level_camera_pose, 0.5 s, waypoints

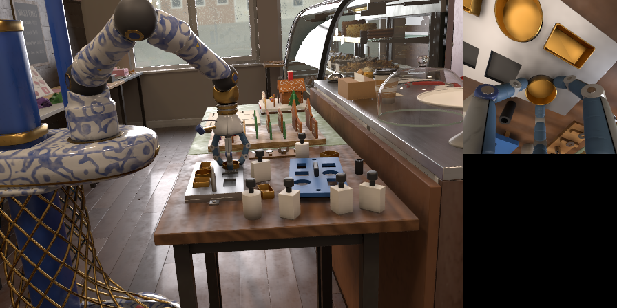R -30 374 1216, -1 100 1, 5 0 100, 48, tips 0 -30 146, 29 16 146, -28 17 146. Base. Camera 411, -2 27 96, 100 7 0
R493594554499600501505500600048t500500500i500500500m500500500 B500500500

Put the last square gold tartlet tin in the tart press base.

R496582556499600501505500600065t500490500i507504500m492504500
